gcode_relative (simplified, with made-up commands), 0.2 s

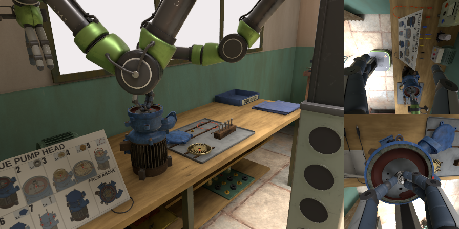R 572 107 304, 2 -13 -99, 11 -99 14, 12, tips 0 -18 147, 12 11 146, -12 11 145. L 473 510 538, 0 0 -100, 100 -7 0, 126, tips 0 75 145, 12 -74 147, -12 -74 147. Base. Camera -261 699 592, 71 -64 -31, -68 -73 -4

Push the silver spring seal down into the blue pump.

T1 G91 G1 X0.0 Y0.0 Z0.0 A0.0 B0.0 C0.0 S9.5
T1 M100 (thumb) 0.0 2.4 -1.5
T1 M100 (index) 0.0 1.0 0.5
